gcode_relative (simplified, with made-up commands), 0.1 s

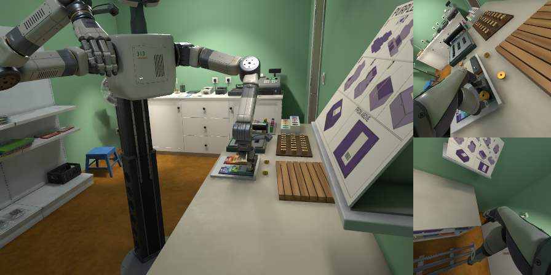R 457 -326 524, 0 0 -100, 100 0 0, 96, tips 15 -12 123, 21 106 124, 4 106 125, -13 107 122, -28 104 102. L 459 267 56, 0 0 -100, 56 -83 0, 18, tips 15 -30 124, 23 -63 125, 7 -63 124, -10 -43 56, -22 -42 51. Base. Camera 1233 -605 559, -74 60 -29, 64 77 -5

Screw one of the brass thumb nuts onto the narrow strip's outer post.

T2 G91 G1 X0.0 Y-0.2 Z1.5 A0.0 B0.0 C12.4 S3.7
T2 M100 (thumb) 0.5 5.0 1.6
T2 M100 (index) 0.7 -2.3 0.6
T2 M100 (middle) 0.4 -2.0 0.8
